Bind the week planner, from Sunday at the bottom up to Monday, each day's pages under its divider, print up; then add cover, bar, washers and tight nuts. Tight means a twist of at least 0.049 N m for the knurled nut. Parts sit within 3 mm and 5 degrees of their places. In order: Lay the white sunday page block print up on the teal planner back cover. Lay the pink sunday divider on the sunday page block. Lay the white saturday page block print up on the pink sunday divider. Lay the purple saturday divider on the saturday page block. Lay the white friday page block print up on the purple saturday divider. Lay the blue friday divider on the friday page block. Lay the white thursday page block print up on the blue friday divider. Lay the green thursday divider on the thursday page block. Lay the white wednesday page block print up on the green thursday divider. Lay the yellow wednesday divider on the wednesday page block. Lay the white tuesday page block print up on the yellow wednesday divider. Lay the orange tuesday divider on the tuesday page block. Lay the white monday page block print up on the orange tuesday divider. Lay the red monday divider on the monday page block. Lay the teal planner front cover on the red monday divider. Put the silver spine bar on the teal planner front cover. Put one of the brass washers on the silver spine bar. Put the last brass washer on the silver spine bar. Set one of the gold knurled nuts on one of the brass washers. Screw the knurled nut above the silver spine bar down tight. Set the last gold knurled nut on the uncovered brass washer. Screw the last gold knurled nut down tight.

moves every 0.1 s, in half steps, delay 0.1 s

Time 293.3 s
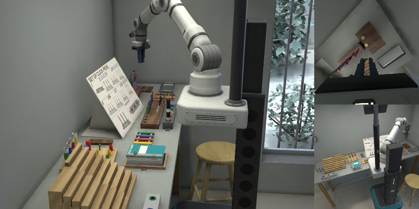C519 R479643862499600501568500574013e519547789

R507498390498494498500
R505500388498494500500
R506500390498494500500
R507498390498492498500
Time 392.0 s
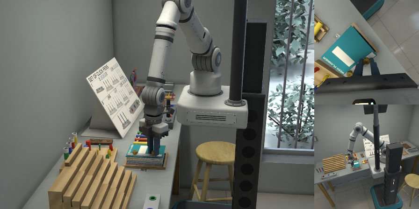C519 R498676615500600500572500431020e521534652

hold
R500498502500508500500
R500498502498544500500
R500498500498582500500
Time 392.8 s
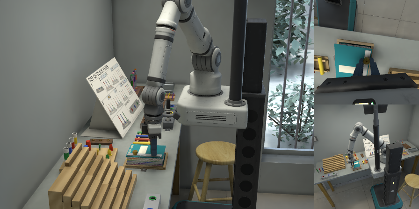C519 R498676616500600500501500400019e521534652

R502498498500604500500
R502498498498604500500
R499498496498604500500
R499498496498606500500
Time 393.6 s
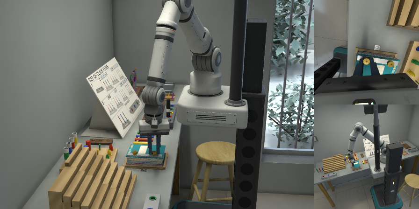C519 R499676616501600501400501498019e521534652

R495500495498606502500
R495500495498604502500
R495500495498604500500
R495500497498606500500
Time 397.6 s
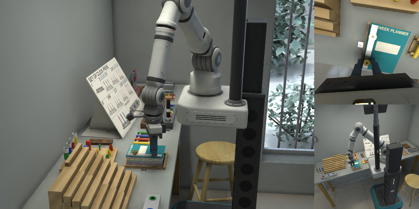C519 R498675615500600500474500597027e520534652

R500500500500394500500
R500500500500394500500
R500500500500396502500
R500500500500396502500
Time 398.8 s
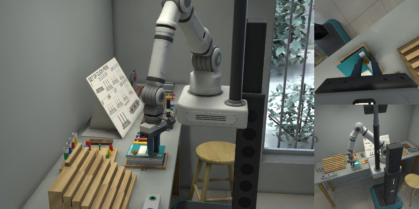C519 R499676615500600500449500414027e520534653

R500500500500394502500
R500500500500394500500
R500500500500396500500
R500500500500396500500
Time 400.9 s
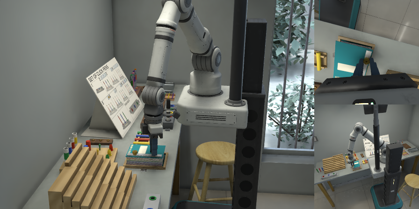C519 R498675616500600500511500401019e521534652

R502500498500606500500
R502500498498606500500
R500500498498604500500
R499500496498604500500
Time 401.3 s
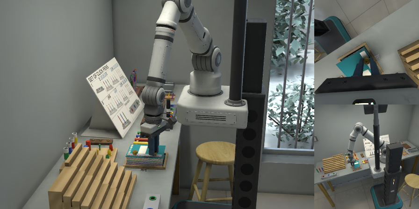C519 R499676616500600500438500421019e521534652

R499500496500606500500
R499500496498606500500
R497500495498604500500
R497500495498604500500
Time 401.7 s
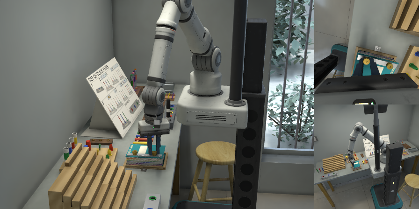C519 R499676616500600501401500488019e521534652

R497500495498606500500
R497500495498606502500
R495500495498604502500
R495500495498604500500
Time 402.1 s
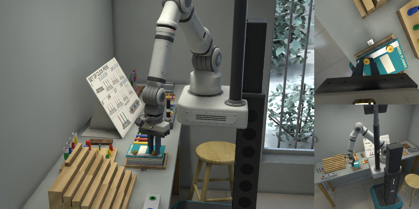C519 R499676616500600501421500561019e521534652

R493500497498606500500
R493500497498606502500
R493500497500604502500
R494500499500604500500
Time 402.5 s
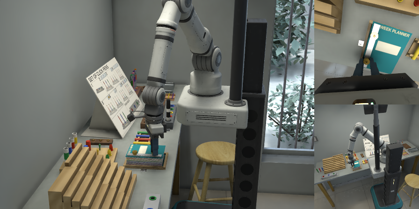C519 R499676616500600500487500599019e521534652

R494500499498606502500
R494500499500606502500
R494500499500604502500
R496500501500604502500
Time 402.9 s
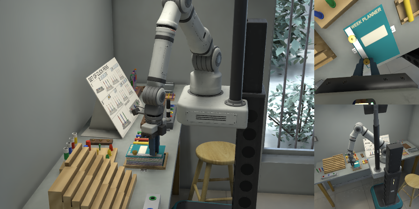C519 R499676615501600500560499580019e521534652

R496500501500604502500
R496500501500606502500
R496500501500606502500
R496500501500598500500
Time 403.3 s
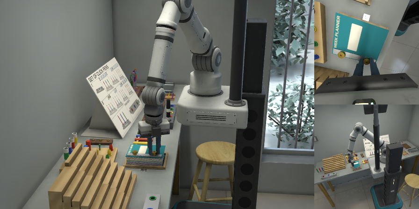C519 R499676615500600500599499515019e521534652

R496500501500562500500
hold
hold
hold
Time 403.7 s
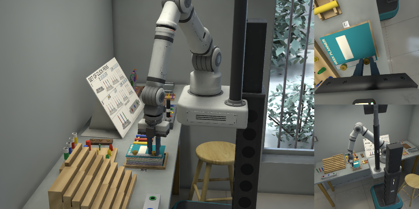C519 R499676615501600500595499468019e520534652

R498500500500500502510
R498500500500500502508
hold
hold
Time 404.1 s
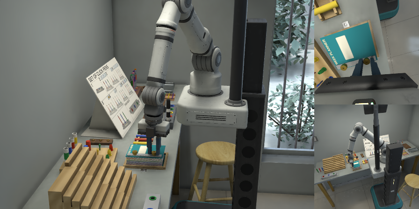C519 R499676615500600500595500468026e521534652

R500500500500474500500
R500500500500430500500
R500500500500398500500
R500500500500388500500
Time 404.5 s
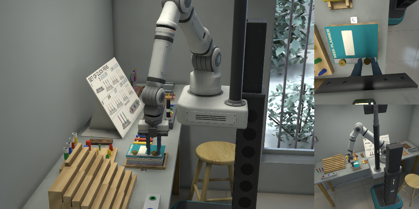C519 R498676615500600500600500501027e521534652

R500500500500388500500
R500500500500388500500
R500500502500388500500
R500498502500388500500
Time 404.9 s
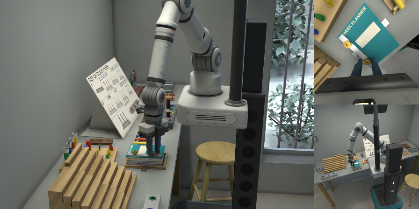C519 R498676615500600500566500575027e521534652

R500498500500388500500
R500500500500388500500
R500500500500388500500
R500500500500388500500
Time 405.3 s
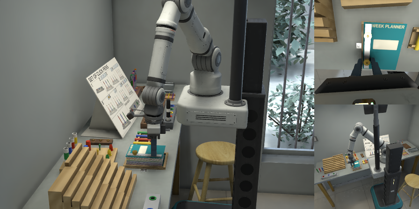C519 R499676616500600500489500599027e521534652

R500500500500388500500
R500500500502388500500
R500500500500388500500
R500500500500388500500
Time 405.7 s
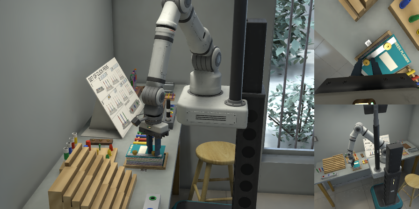C519 R499676615500600500419500559027e520534652

R500500500500388500500
R500500500500388500500
R500498500500388500500
R500498500500388502500
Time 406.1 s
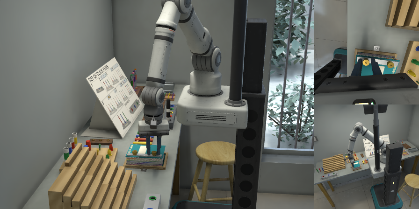C519 R499676615500600500402500480027e520534652

R500500500500388502500
R500500500500388500500
R500500500500388500500
R500500500500388500500
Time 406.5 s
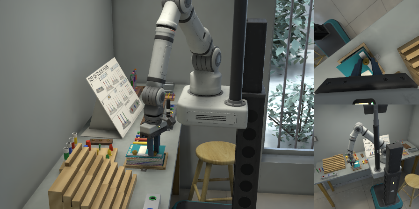C519 R498676615500600500449500414027e521534652

R500500500500388500500
R500500500500388500500
R500500500500388500500
R500500502500388500500
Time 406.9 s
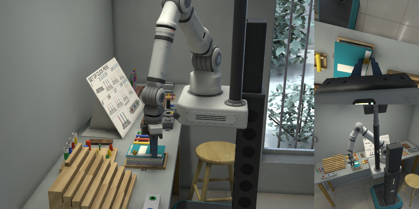C519 R498676615500600500529500404027e520534652

R500498500500412500500
R500498500500456500500
hold
hold
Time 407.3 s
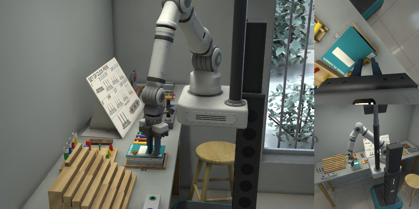C519 R498676615500600500572500431027e521534652

R500500500500500500474
hold
hold
hold
hold
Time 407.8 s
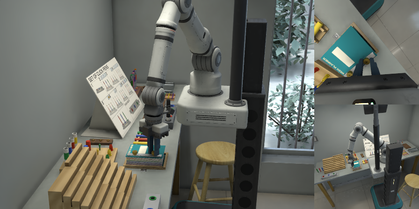C519 R499676615500600500572500431019e521534652

hold
R498500502500524500500
R498500502500566500500
R500500500500594500500
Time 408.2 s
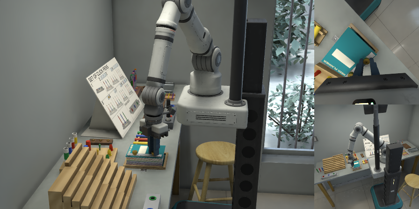C519 R499676615500600500562500422019e521534652

R500500500500604500500
R500500500500606500500
R500500500500606500500
R500500498500604500500
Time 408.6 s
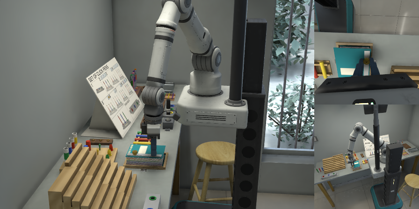C519 R498676616500600500490500400019e520534652

R500500498500604500500
R500500498498604500500
R500500498498606500500
R499500496500606500500
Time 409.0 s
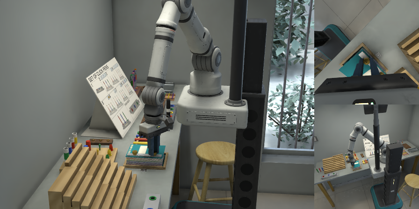C519 R499676616500600500423500436019e520534652

R499500496500604500500
R499500496498604500500
R497500497498606500500
R497500495498606500500
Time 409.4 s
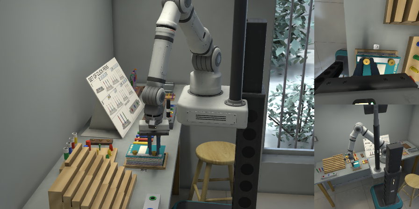C519 R499676616500600500400500508019e521534652

R497500495500604500500
R495500495500604500500
R495500497498606502500
R495500497498606502500
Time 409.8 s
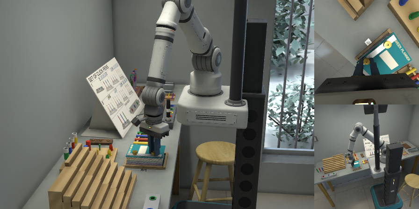C519 R499676616501600501435500576019e520534652

R495500497498604502500
R493500497500604502500
R494500499500604500500
R494500499498606500500
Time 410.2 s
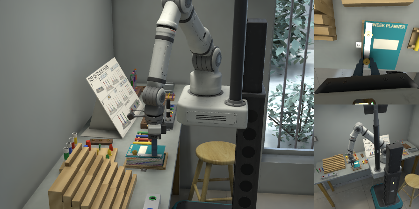C519 R499676616501600501507499600019e521534652

R494500499498606502500
R496500499500604502500
R496500499500604502500
R496500501500606502500
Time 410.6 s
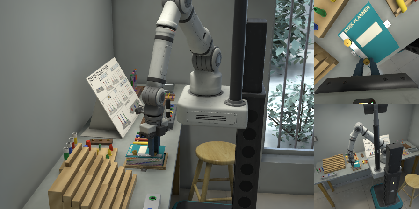C519 R499676615501600500575499566019e520534652

R496500501500606502500
R496500501500604500500
R496500501500604500500
R496500501500582502500
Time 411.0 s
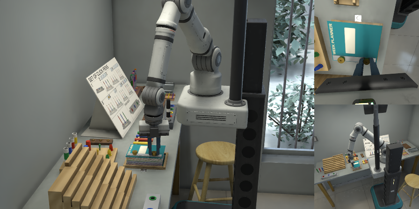C519 R499676615501600500600499494019e520534652

R496500501500540502500
hold
hold
R498500500500500500510
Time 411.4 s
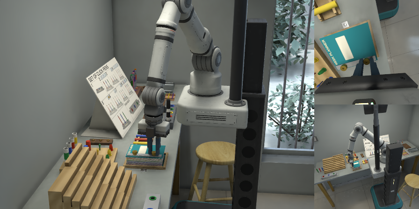C519 R499676615500600500594500467019e520534652

R498500500500500500508
hold
hold
R500500500500492500500
